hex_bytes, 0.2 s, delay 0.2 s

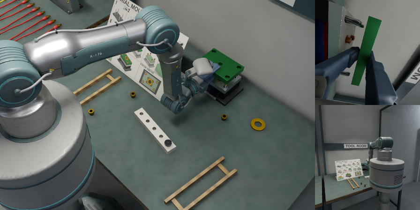R 232 1018 993, 71 1 71, 1 -100 0, 22. Base. Camera 1156, 0 79 62, 100 0 0

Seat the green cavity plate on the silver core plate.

8047C8807816800803FFA800800800
